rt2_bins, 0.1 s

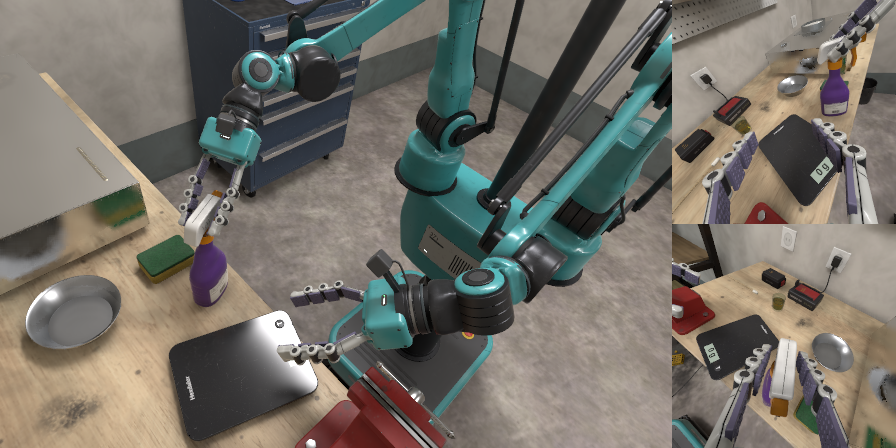R 661 -239 207, 69 36 -63, 45 -89 0, 40. L 662 -5 189, 58 -67 -47, -79 -61 -10, 80. Camera 888 198 726, -55 -41 -72, -70 70 14

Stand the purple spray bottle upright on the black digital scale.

0 128 128 128 128 128 128 231 128 128 128 128 128 128 79
